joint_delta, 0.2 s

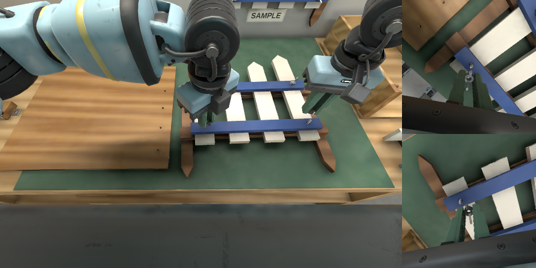R joints 119 56 -84 116 -88 95 -112, 460 -262 911, 0 0 -100, 15 99 0, 14. L joints 120 12 -87 103 -90 93 130, 432 -13 902, 0 1 -100, 63 -77 0, 14. Torso joints 363. Base. Head 0 60. Camera 196 -1 1247, 50 0 -87, 0 -100 0

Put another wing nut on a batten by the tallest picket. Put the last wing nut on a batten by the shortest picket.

R485522488497485483437486 L492501496499495493501486 T504 B500500500
